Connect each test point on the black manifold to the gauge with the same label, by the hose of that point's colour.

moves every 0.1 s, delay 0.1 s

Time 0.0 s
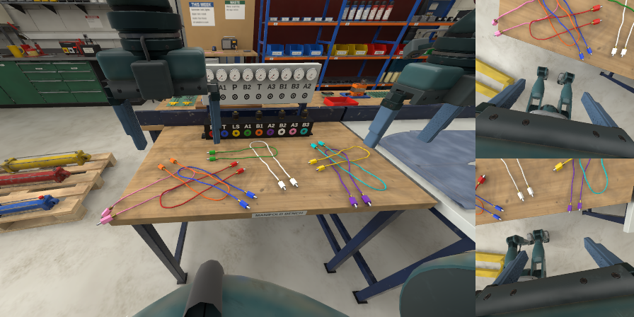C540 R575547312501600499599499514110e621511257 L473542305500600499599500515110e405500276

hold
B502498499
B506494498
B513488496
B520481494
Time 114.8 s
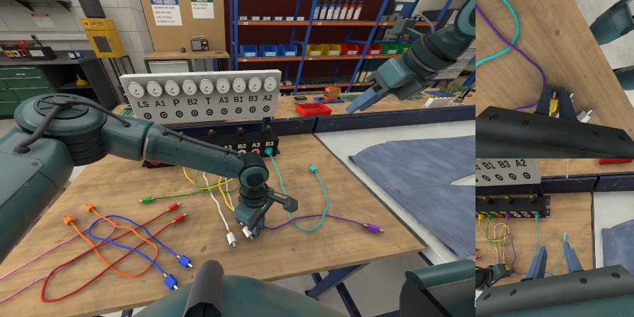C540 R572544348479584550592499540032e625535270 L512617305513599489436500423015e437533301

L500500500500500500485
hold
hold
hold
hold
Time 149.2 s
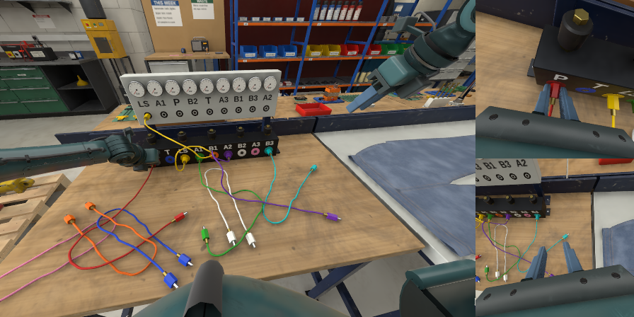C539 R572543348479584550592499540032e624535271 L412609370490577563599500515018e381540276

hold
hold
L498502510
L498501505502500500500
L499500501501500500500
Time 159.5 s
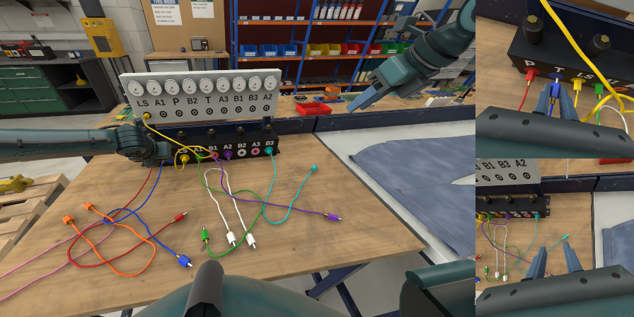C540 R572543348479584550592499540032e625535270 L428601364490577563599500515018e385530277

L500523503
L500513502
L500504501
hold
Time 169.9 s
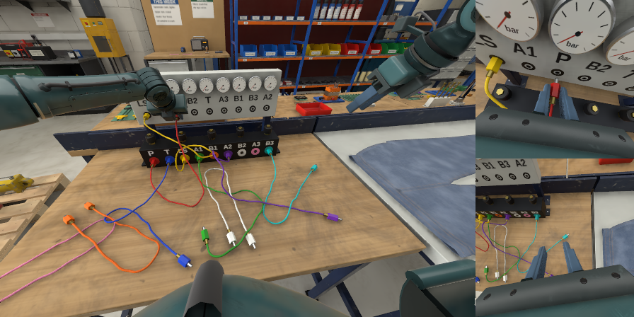C540 R572543348479584550592499540032e624535270 L440570391490571570599500514018e404525290

hold
hold
L500500500
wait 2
L500500502
L499500504
L499500506500500499500
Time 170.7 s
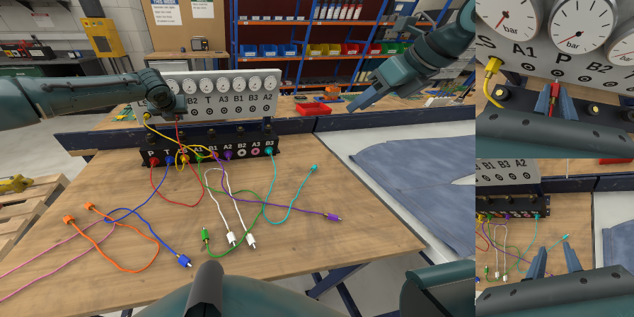C540 R572543348479584550592499540032e625535270 L440570391490571570599500514018e404525290

L498500508
L498500510
L499500510501500500500
L499500510
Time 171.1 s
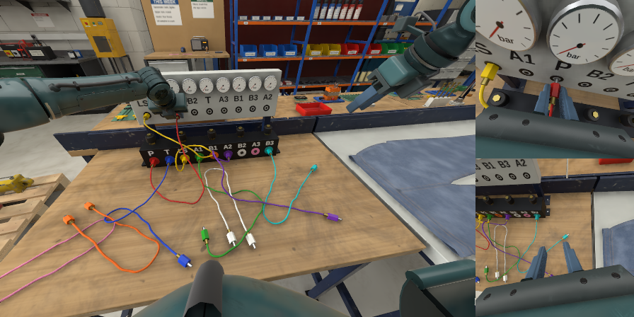C540 R572543348479584550592499540032e625535270 L439570395491571570599499514018e406526291

L498501512502499501500
L498501514
L497502516503500500500
L497502517
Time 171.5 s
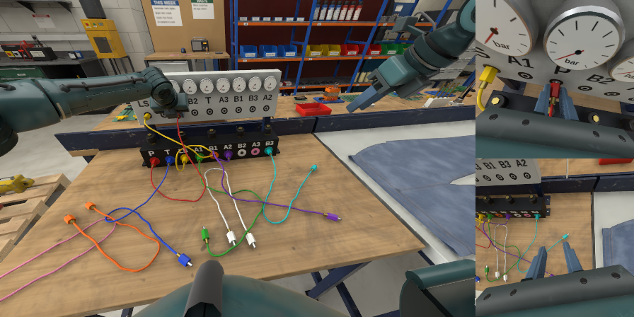C539 R572543348479584550592499540032e624535271 L439571397489571570599500515018e408527294

L498502515503501500500
L497502515
hold
hold
L498502510e501497500
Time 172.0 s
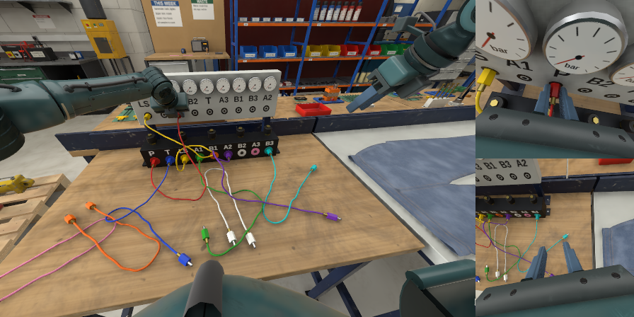C539 R572543348479584550592499540032e624535271 L439571398490571570599500515018e410528295

L499501506503501500500e498496498
L500501501502501500500
L500500497501501500500
L501500497
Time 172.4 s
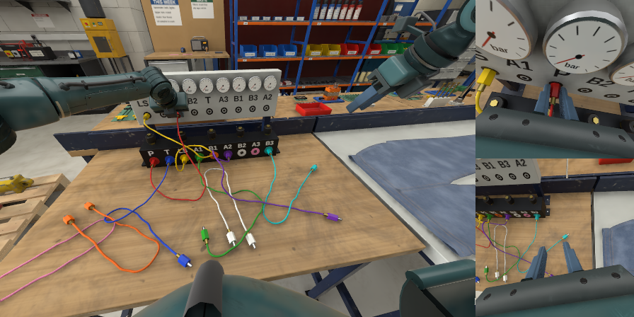C540 R572543348479584550592499540032e624535270 L439570397490570570599500515018e409526293

hold
L501500497499500500500
hold
hold
L501500496499500500514
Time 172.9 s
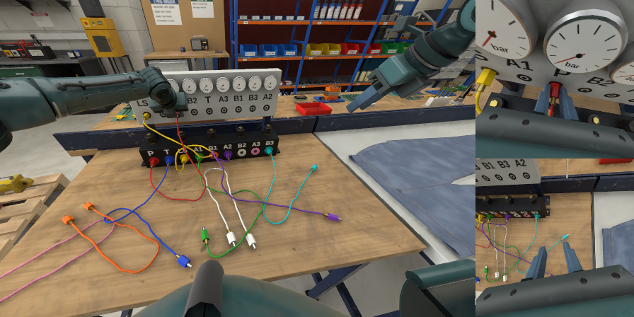C540 R572543348479584550592499540032e624535270 L439570397490570571599499515018e408526292

hold
hold
hold
hold
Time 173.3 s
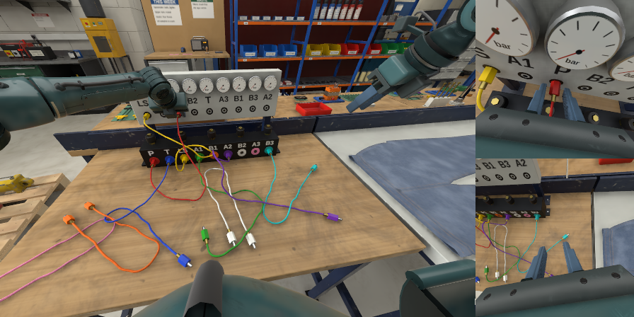C540 R572543348479584550592499540032e624535270 L439570396490571570599500514032e408526292

hold
L500495497500500500494
L500491492
L498485485500499500500
L494483477500497500500
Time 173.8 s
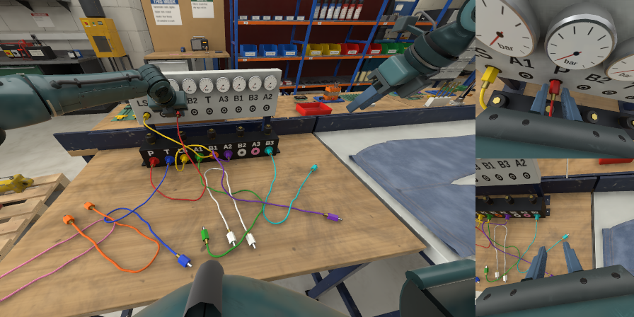C540 R572543348479584550592499540032e624535270 L439569395490571570599500514026e407525291

L483488469499493500500
L471497463498489500500e473488478
L462506458497486500500e469492474
L458512455498485499500e468496472
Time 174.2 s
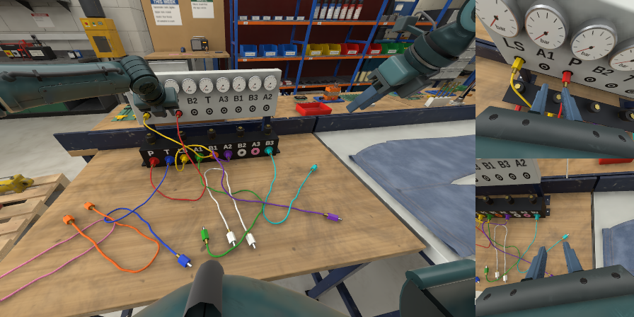C540 R572543348479584550592499540032e624535270 L432564383484571568597500524026e398520284

L456518454498484499500e468502471
L456521454497484499500e470505471
L457523454497484499500e473506471
L458524454497484499500
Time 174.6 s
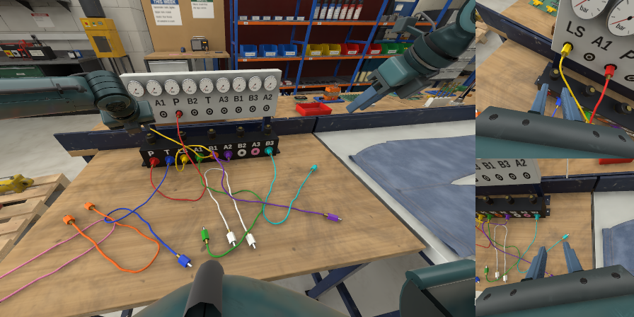C540 R572543348479584550592499540032e625535270 L415570364470573561590500544026e384520272

L460525454498484499500
L461527454498484498500
L461528454498485498500
L462528454498485498500
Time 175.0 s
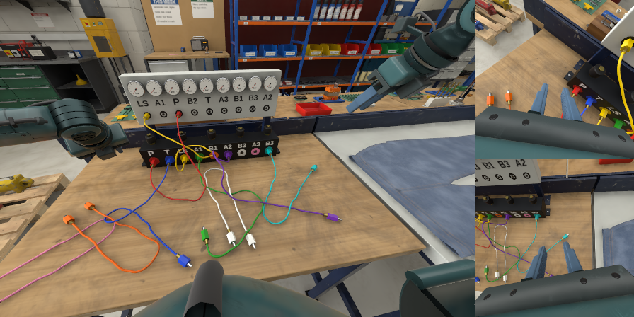C540 R572543348479584550592499540032e625535270 L398580345459575551578499563026e374525259

L463528454498485499500e483516465
L465527454498485499500
L467528456498486498500e487523463
L470529460498487498500e490524466
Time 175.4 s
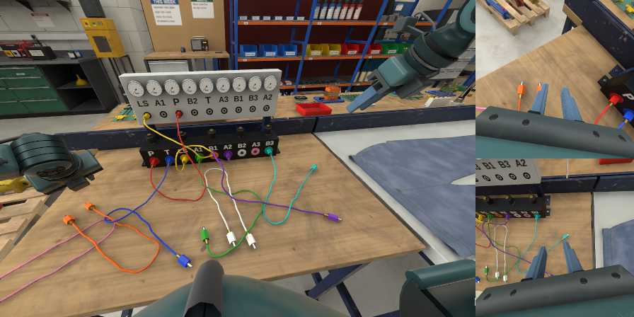C540 R572543348479584550592499540032e625535270 L383592325451577540562499578026e366533244

L478529471499490499500
L487527482499494500500
L494520492
L497512497500499500500e499508499
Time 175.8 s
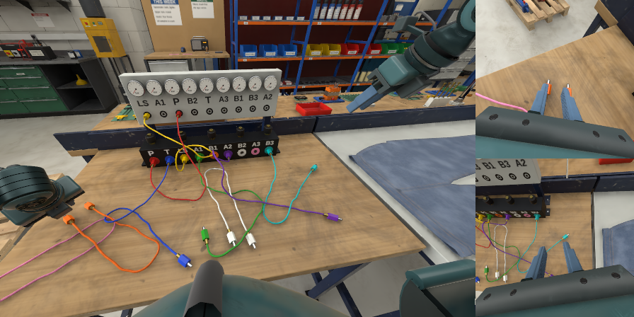C540 R572543348479584550592499540032e625535270 L373603312447579531551500586026e363540234

L500505500e500505500
hold
hold
hold
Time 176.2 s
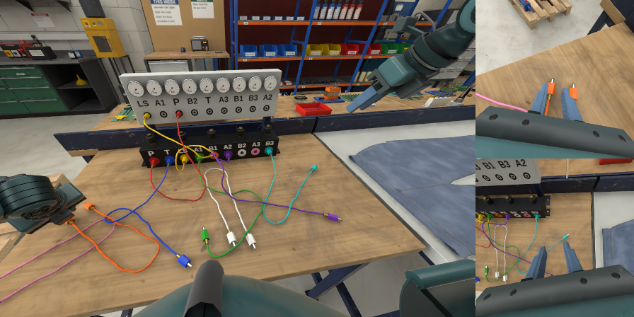C540 R572543348479584550592499540032e625535270 L372607312446579531550500587026e363542234

hold
L497505500
L494510500
L493517499499499499500
L496520499
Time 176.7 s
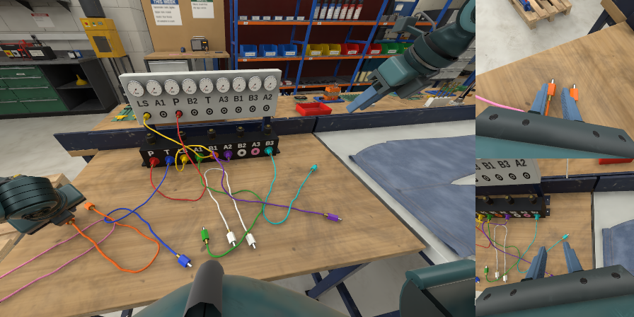C540 R572543348479584550592499540032e625535270 L371609311446579531550500587026e363543233

L498517500500500500500
L500512500
hold
L500502500
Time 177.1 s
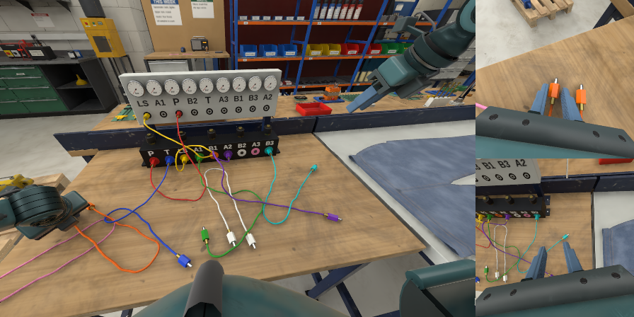C540 R572543348479584550592499540032e625535270 L370615311447579530550500587026e363544235

hold
L500501500500500500474
hold
hold
hold
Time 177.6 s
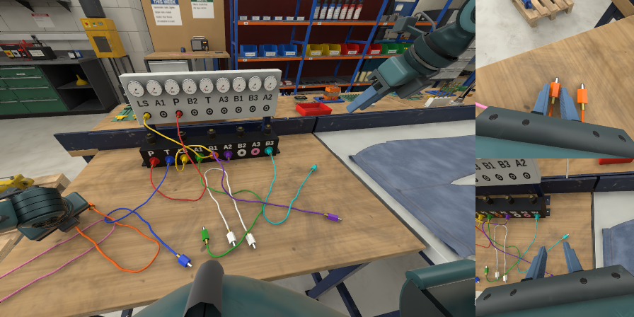C540 R572543348479584550592499540032e624535270 L370616311446579530549500587019e363544235

hold
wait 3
L500495500
L500488500
L500477501
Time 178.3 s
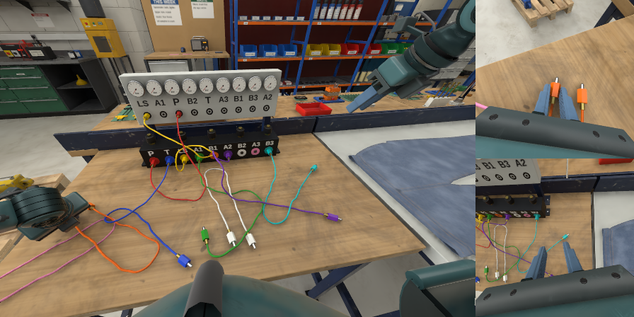C540 R572543348479584550592499540032e625535270 L370614311447579530550500587018e363544234

L503469502500501500500
L512465504500503500500
L523465508500506501500
L537469513500510501500e504486520
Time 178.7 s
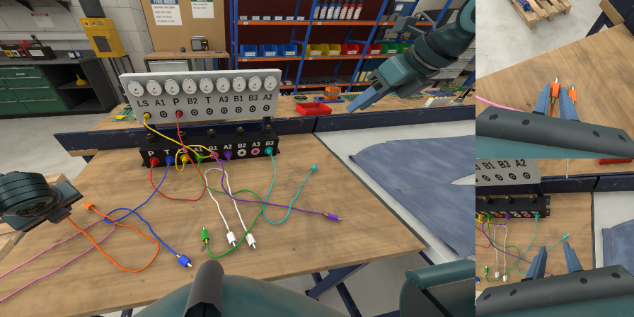C540 R572543348479584550592499540032e625535270 L372604312447579531551500586018e363543232

L548475517500513501500
L555482520500515500500
L559489521500516500500
L561494521500517500500e516486543
